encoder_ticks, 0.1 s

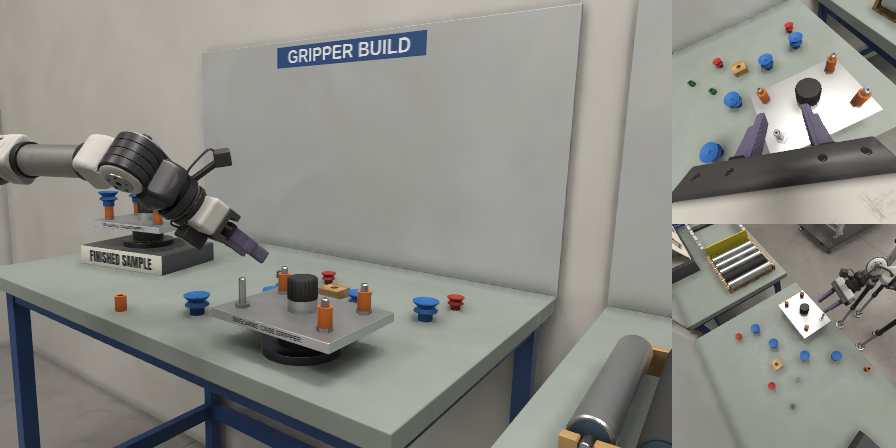R joints -64 101 76 138 121 69 -72, 716 -83 162, 76 -19 -62, -23 -97 0, 48. Torso joints 580. Base. Camera 167 -689 335, 77 61 -16, 62 -78 2
1325,3196,2918,3621,3421,2835,1232,48,580,0,0,2048

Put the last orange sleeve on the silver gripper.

1241,3187,2917,3637,3423,2848,1227,48,580,0,0,2048
